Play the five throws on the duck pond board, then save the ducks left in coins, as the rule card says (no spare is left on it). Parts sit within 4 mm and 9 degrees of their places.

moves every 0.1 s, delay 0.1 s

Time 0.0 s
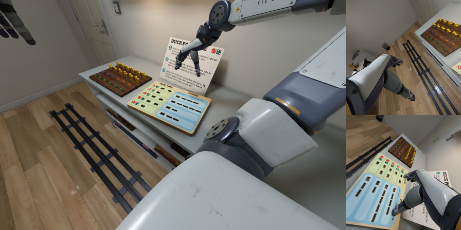C547 R519561375500600500421500561096t515488623i521606624m504606625r487607622l472604602e589493300 L409518332500600500579500439096t515512623i521394624m504394625r487393622l472396602e420510244 E448547

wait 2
Ri501500500r500489501l500498501
Ri502500500m501500500r500458494l502476507
Rm502500500r502436467l506446496
Rm502500500r503447447l507438468
Ri501500500r502475453l504461454
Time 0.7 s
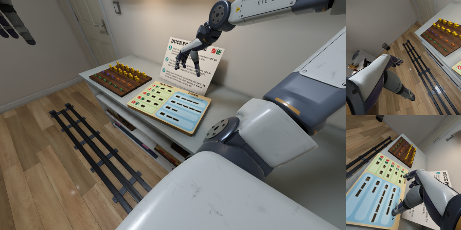C547 R519561375500600500421500561096t515488623i523605624m505606625r488565615l474579609e589493300 L409518332500600500579500439096t515512623i521394624m504394625r487393622l472396602e420510244 E448547

Rr501496475l501488464
Rl501500483
Rr500501497l501500495
Rl501500496 B501500499
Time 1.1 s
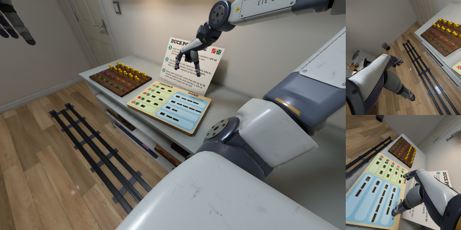C547 R519561375500600500421500561096t515488623i524605624m506606625r490540568l478539563e589493300 L409518332500600500579500439096t515512623i521394624m504394625r487393622l472396602e421510244 E448547

Rl500500498 B503500496
B506500493
B510500489
B514500485
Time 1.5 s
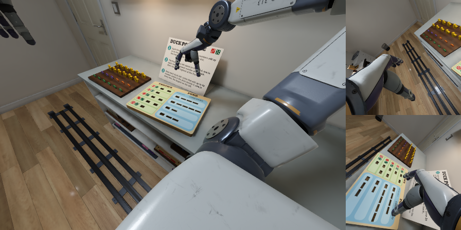C547 R519561375500600500421500561096t515488623i524605624m506606625r490541566l479539560e589493301 L409518332500600500579500439096t515512623i521394624m504394625r487393622l472396602e420510244 E448547

B517500481
B520501478
B523501475
B527501471
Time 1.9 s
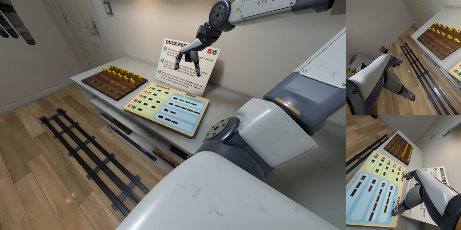C547 R519561375500600500421500561096t515488623i524605624m506606625r490541566l478539560e589493300 L409518332500600500579500439096t515512623i521394624m504394625r487393622l472396602e420510244 E448547

B531503467
B535504464
B538505461
B541507459
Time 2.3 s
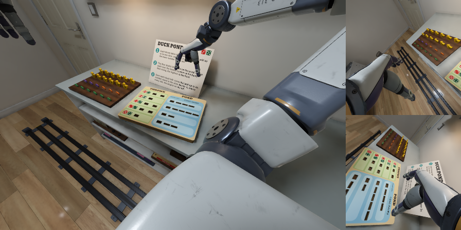C547 R519561375500600500421500561096t515488623i524605624m506606625r490541566l478539560e589493300 L409518332500600500579500439096t515512623i521394624m504394625r487393622l472396602e420510244 E448547

B545509456
B548511453
B551513451
B554516449
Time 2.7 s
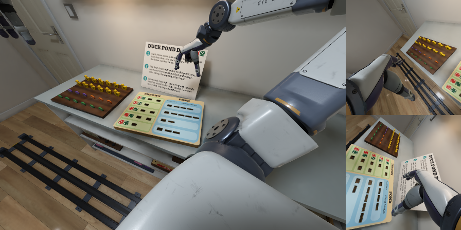C547 R519561375500600500421500561096t515488623i524605624m506606625r490541566l478539560e589493300 L409518332500600500579500439096t515512623i521394624m504394625r487393622l472396602e420510244 E448547

B557520447
B558523445
B561526442
B562530441
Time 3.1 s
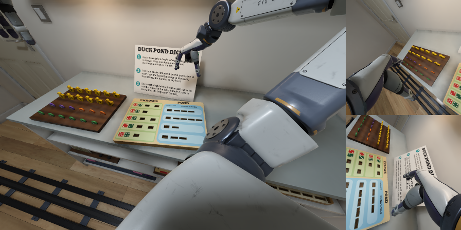C547 R519561375500600500421500561096t515488623i524605624m506606625r490541566l478539560e589493300 L409518332500600500579500439096t515512623i521394624m504394625r487393622l472396602e421510244 E448547

B562534440
B562537440
B561540439
B560544438
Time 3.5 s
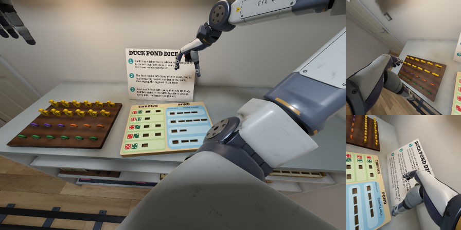C547 R519561375500600500421500561096t515488623i524605624m506606625r490541566l478539560e589493300 L409518332500600500579500439096t515512623i521394624m504394625r487393622l472396602e421510244 E448547

B558547438
B558551437
B554553438
B551555439
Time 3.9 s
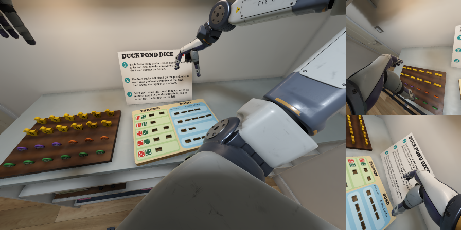C547 R519561375500600500421500561096t515488623i524605624m506606625r490541566l478539560e589493300 L409518332500600500579500439096t515512623i521394624m504394625r487393622l472396602e421510244 E448547

B548557439
B544557440
B540557441
B537558441
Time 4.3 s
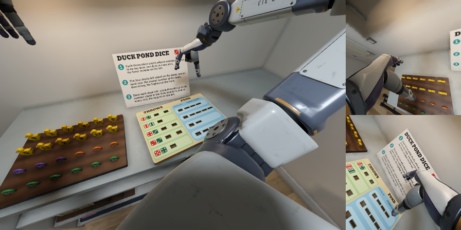C547 R519561375500600500421500561096t515488623i524605624m506606625r490541566l478539560e589493300 L409518332500600500579500439096t515512623i521394624m504394625r487393622l472396602e421510244 E448547

B532557444
B528555446
B526554447
B522552449
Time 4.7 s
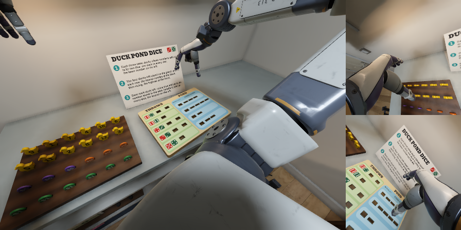C547 R519561375500600500421500561096t515488623i524605624m506606625r490541566l478539560e589493300 L409518332500600500579500439096t515512623i521394624m504394625r487393622l472396602e421510244 E448547

B518549452
B515546454
B512543457
B510540459
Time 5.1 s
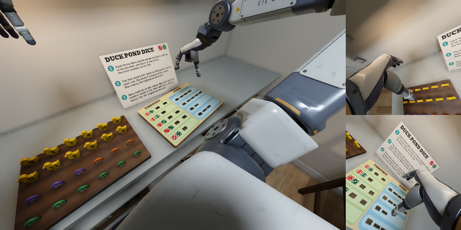C547 R519561375500600500421500561096t515488623i524605624m506606625r490541566l478539560e589493300 L409518332500600500579500439096t515512623i521394624m504394625r487393622l472396602e421510244 E448547

B508536463
B506533466
B505530468
B503526472
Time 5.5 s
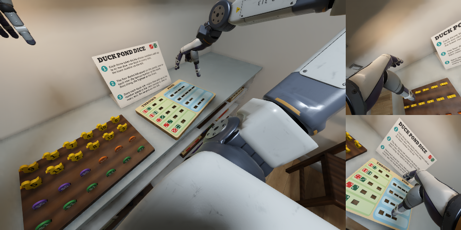C547 R519561375500600500421500561096t515488623i524605624m506606625r490541566l478539560e589493300 L409518332500600500579500439096t515512623i521394624m504394625r487393622l472396602e421510244 E448547

B502523476
B502519479
B501516483
B501512487
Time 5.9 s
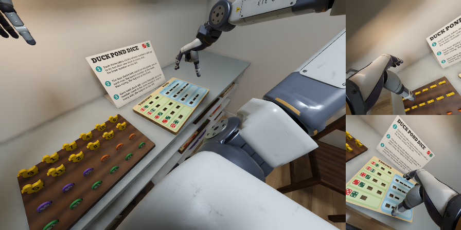C547 R519561375500600500421500561096t515488623i524605624m506606625r490541566l478539560e589493301 L409518332500600500579500439096t515512623i521394624m504394625r487393622l472396602e421510244 E448547

B501509490
B500505493
hold
hold
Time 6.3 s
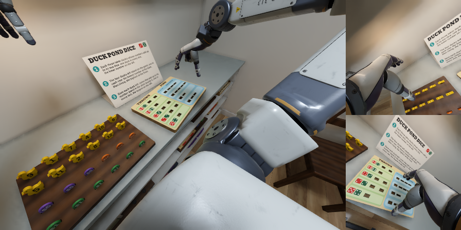C547 R519561375500600500421500561096t515488623i524605624m506606625r490541566l478539560e589493300 L409518332500600500579500439096t515512623i521394624m504394625r487393622l472396602e421510244 E448547

hold
hold
hold
hold
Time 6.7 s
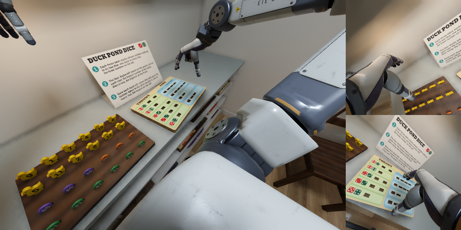C547 R519561375500600500421500561096t515488623i524605624m506606625r490541566l478539560e589493300 L409518332500600500579500439096t515512623i521394624m504394625r487393622l472396602e421510244 E448547

hold
hold
E509501
E533504
E566508
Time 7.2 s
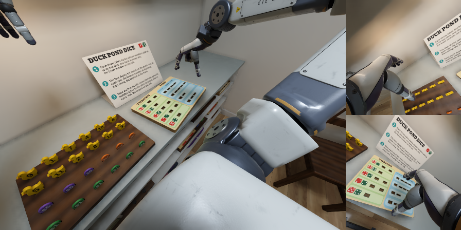C547 R520561375500600500421500562096t515488623i524605624m506606625r490541566l478539560e589493300 L409518332500600500579500438096t515512623i521394624m504394625r487393622l472396602e421510244 E449547

E596511
E612513
E609512
E586510
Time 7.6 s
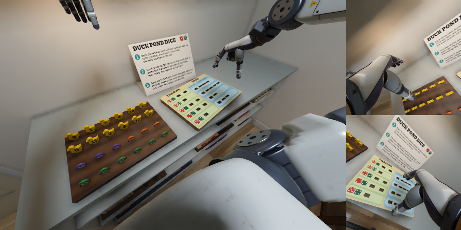C549 R569560361500600500447500585096t515488623i524605624m506606625r490541566l478539560e609492267 L451517358500600500553500415096t515512623i521394624m504394625r487393622l472396602e431509272 E468549

hold
hold
hold
hold
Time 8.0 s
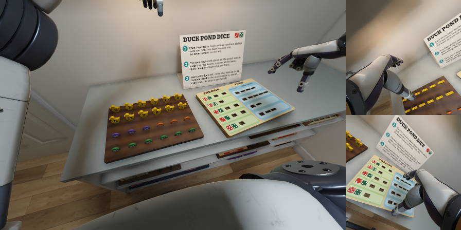C551 R605560337500600500473500596096t515488623i524605624m506606625r490541566l478539560e616491235 L491516368500600500526500404096t515512623i521394624m504394625r487393622l472396602e447508291 E485551

hold
hold
hold
L494500498
L486500496e482494496
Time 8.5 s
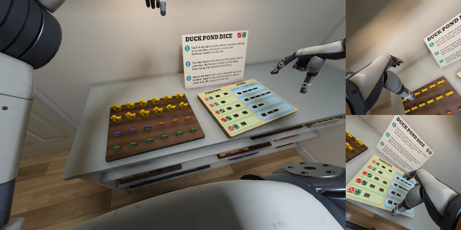C551 R606560336500600500474500597096t515488623i524605624m506606625r490541566l478539560e616491234 L492516368500600500526500403096t515512623i521394624m504394625r487393622l472396602e448508291 E485551

L475500494e470490492
L466499491e461491491
L456500489e453498491
L449500487e448503490
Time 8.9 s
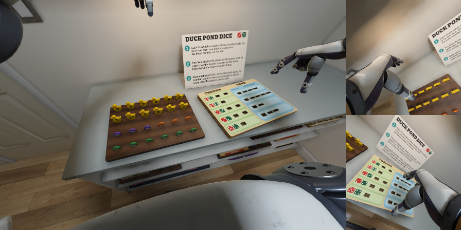C551 R606559336500600500474500597096t515488623i524605624m506606625r490541566l478539560e616491234 L481516366500600500526500403096t515512623i521394624m504394625r487393622l472396602e437505289 E485551

L445501486e448506487
L445500486e452506485
L445500486e455508483
L445499485e458508482
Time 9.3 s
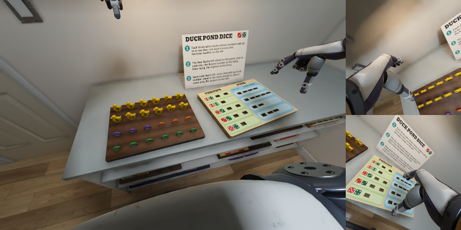C551 R606560336500600500474500597096t515488623i524605624m506606625r490541566l478539560e616491234 L459516360500600500526500403096t515512623i521394624m504394625r487393622l472396602e416507284 E485551

L445500485e460509480
L445500486e463509479
L446500486e467509478
L445500486e469510478
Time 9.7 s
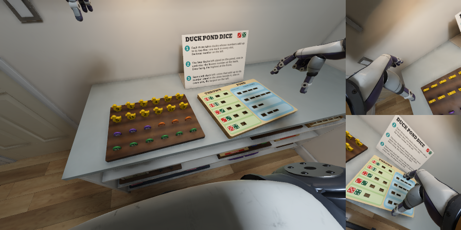C551 R606560336500600500474500597096t515488623i524605624m506606625r490541566l478539560e616491234 L437516354500600500526500403096t515512623i521394624m504394625r487393622l472396602e400511276 E485551

L445500486e471510477
L445500486
L445500485
L445500485
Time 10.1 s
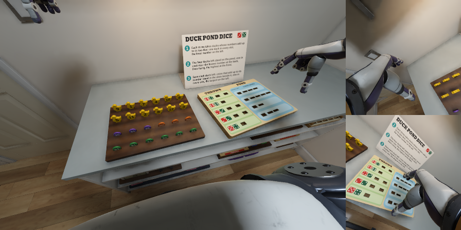C551 R606559336500600500474500597096t515488623i524605624m506606625r490541566l478539560e616491234 L414516348500600500526500403096t515512623i521394624m504394625r487393622l472396602e387515266 E485551

L444500486
L446500486e483507479
L448500487e486505480
L453500487
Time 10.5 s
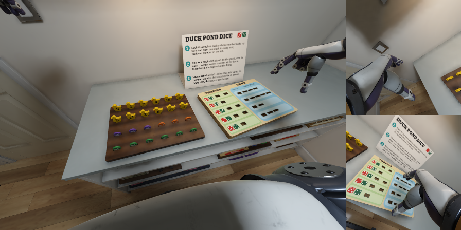C551 R606560336500600500474500597096t515488623i524605624m506606625r490541566l478539560e616491234 L392516342500600500526500403096t515512623i521394624m504394625r487393622l472396602e379519257 E485551

L461500490
L470500492
L482500496
L491500498
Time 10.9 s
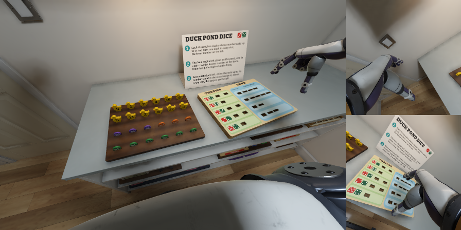C551 R606559336500600500474500597096t515488623i524605624m506606625r490541566l478539560e616491234 L377516338500600500526500403096t515512623i521394624m504394625r487393622l472396602e376521252 E485551

L497500499
hold
L500500500
hold
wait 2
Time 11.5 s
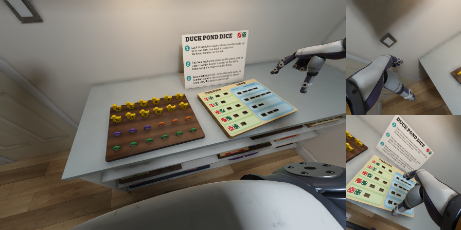C551 R606559336500600500474500597096t515488623i524605624m506606625r490541566l478539560e616491234 L375516337500600500526500403096t515512623i521394624m504394625r487393622l472396602e375521252 E485551

R498500502501499501500
R495500505503498504500
R491501508506498507500
R487501511508497509500e514515500
R483499515511496511500e517519501
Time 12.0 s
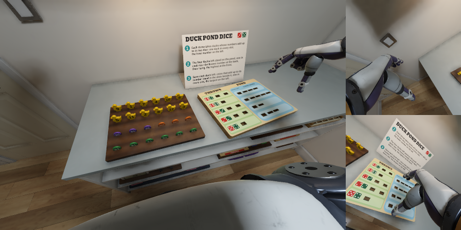C551 R603559338495600504472495596096t515488623i524605624m506606625r490541566l478539560e619494234 L375516337500600500526500403096t515512623i521394624m504394625r487393622l472396602e375521252 E485551

R479496518513495514500e521526502
R475494521516495517500e524533504
R473491524517496519500e525538507
R471486528519498521500e526543512
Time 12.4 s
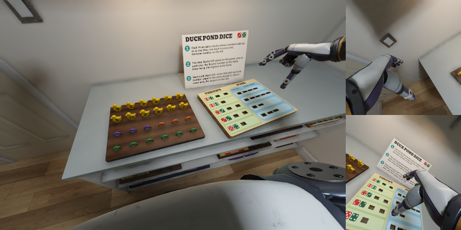C551 R594558346476595520469473591096t515488623i524605624m506606625r490541566l478539560e627504235 L375516337500600500526500403096t515512623i521394624m504394625r487393622l472396602e375521252 E485551

R470482530519501523500e524546516
R470480531519503524500e522549521
R470479533517506525500e519551528
R471480533513509525500
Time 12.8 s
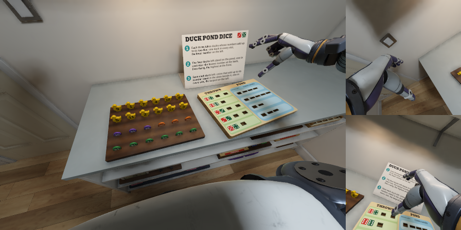C551 R581550359449574543483442580096t515488623i524605624m506606625r490541566l478539560e636522242 L375516337500600500526500403096t515512623i521394624m504394625r487393622l472396602e375521252 E485551

R470484533508510524500e509548540
R465490531503510521500e503545547
R459498528497509517500e497539552
R451504523491508513500e490532556
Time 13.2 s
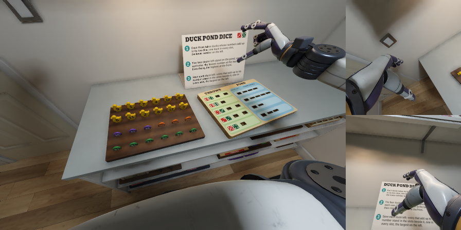C551 R568543372435548558514432572096t515488623i524605624m506606625r490541566l478539560e640541258 L375516337500600500526500403096t515512623i521394624m504394625r487393622l472396602e375521252 E485551

R443510516487505508500e484525559
R437516506483502501500e479515558 Le500499499
R434520495481498495500e476506556
R433523484480495488500e472498554
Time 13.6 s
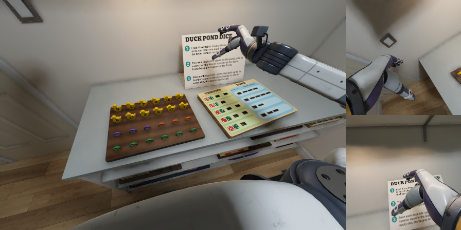C551 R546547379433550555527448581096t515488623i524605624m506606625r490541566l478539560e634552281 L375516337500600500526500403096t515512623i521394624m504394625r487393622l472396602e375521251 E485551

R436526474480492482500e468491550 Le500500501
R444527466481491478500e468486544
R455525460483490476500e467481538
R465524457485489474500e469478532
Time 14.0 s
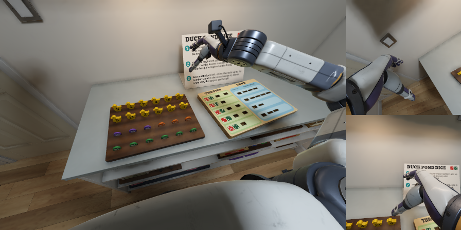C551 R521558368444576532509468594096t515488623i524605624m506606625r490541566l478539560e622549301 L375516337500600500526500403096t515512623i521394624m504394625r487393622l472396602e375521251 E485551

R476520458488489474500e471478526
R485517461490489475500e472479521
R492514466492490477500e476480516
R497511471493492479500e478481513
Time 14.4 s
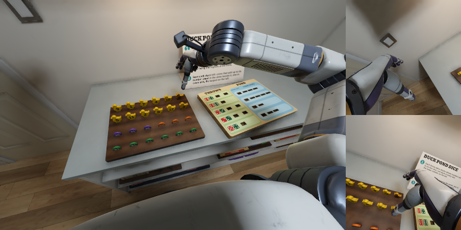C551 R511567350472595510486486598096t515488623i524605624m506606625r490541566l478539560e610541312 L375516337500600500526500403096t515512623i521394624m504394625r487393622l472396602e375521251 E485551

R500507477495493483500e482484509
R501504483496495487500e487487506
R501503489497497491500
R501501495
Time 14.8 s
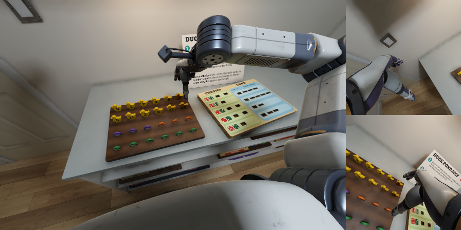C551 R511571340496600501474498597096t515488623i524605624m506606625r490541566l478539560e603534316 L375516337500600500526500403096t515512623i521394624m504394625r487393622l472396602e375521251 E485551

R500500499500499499500
hold
hold
hold
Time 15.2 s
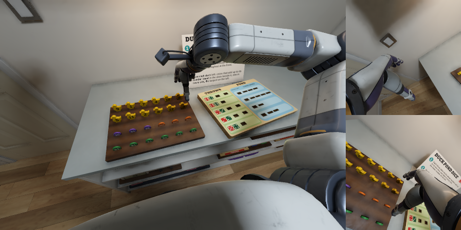C551 R511571339500600500473500596096t515488623i524605624m506606625r490541566l478539560e602533317 L375516337500600500526500403096t515512623i521394624m504394625r487393622l472396602e375521251 E485551

R496502503t500506501i500491501m500493500
R492504505t500512501i500485501m500488500
R487507509t500512501i500486501m500488500
R482510513t500513500i500489500m500488500
R476513517t500512500i500489500m500488500
